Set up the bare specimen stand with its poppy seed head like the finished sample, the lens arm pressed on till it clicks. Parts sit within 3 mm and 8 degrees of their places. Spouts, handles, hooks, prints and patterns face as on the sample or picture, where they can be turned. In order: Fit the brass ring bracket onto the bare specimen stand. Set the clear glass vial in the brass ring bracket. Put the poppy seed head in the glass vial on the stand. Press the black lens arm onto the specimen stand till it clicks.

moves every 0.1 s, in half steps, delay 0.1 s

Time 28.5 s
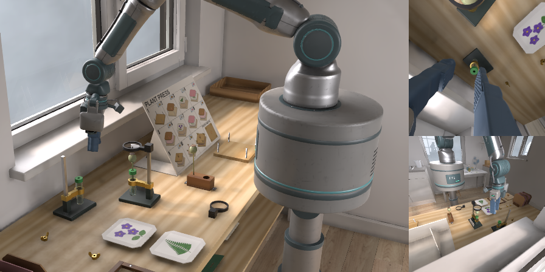C523 R418667629491600496504496400039e484529620

R620476562500530482500
R623490562499530482503
R623498561498530482504
R626502563497530484500
R624506561499530484500
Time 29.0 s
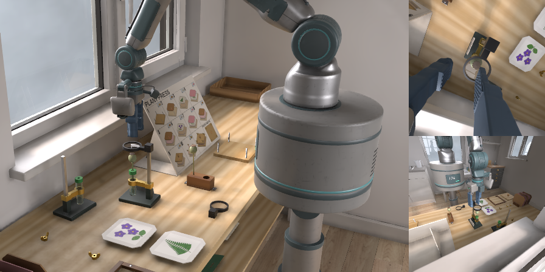C523 R448662645503600495478496403043e494516631

R622512560498528484500
R621520559497526486500
R617530558499524486500
R609538553499520487503
R582546540500516491500
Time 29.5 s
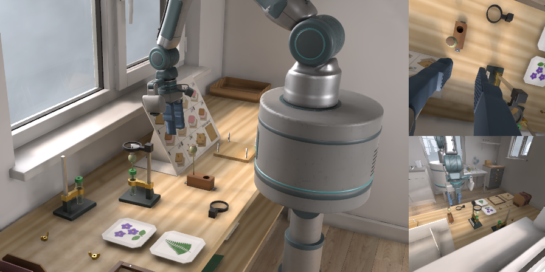C523 R479666660513599491454498411043e503514646

R556548524499510494500
R529542511500506496500
R515530505501504497500
R504514500
R503504498
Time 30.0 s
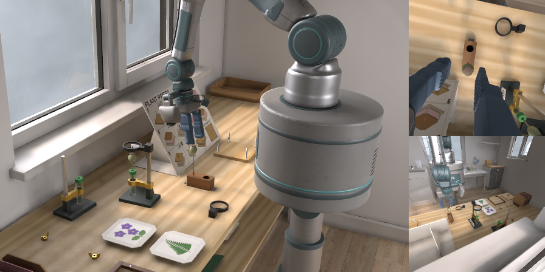C523 R492677666517598488446499416046e504523657

hold
hold
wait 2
R500496496
hold
R501498494
